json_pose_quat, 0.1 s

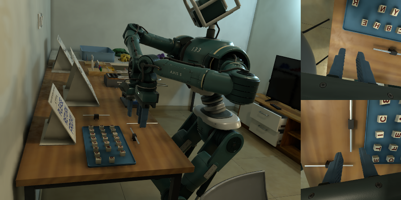R 384 87 107, 0 -2 -100, 98 22 0, 32. L 412 295 153, 1 0 -100, -2 -100 0, 23. Base. Camera 684 1125 509, -32 -90 -30, -95 30 11
{"right": {"position": [0.384, 0.087, 0.107], "rotation": [0.007, 0.626, 0.780, -0.005], "gripper": 0.032}, "left": {"position": [0.412, 0.295, 0.153], "rotation": [0.002, 1.000, -0.010, 0.005], "gripper": 0.023}, "base": [0.000, 0.000, 0.000]}

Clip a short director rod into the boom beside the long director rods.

{"right": {"position": [0.383, 0.123, 0.088], "rotation": [0.006, 0.680, 0.733, -0.001]}, "left": {"position": [0.411, 0.295, 0.153]}}
